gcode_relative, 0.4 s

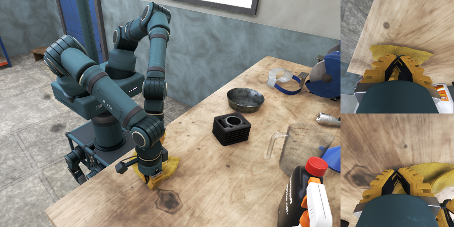R 688 -290 912, 0 0 -100, -98 21 0, 0. L 613 -205 947, 20 -32 -93, 85 53 0, 0. Camera 1052 -628 1517, -53 62 -58, 76 65 1

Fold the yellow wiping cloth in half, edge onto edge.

T1 G91 G1 X0.0 Y0.1 Z0.0
T2 G91 G1 X2.6 Y-4.0 Z-16.0
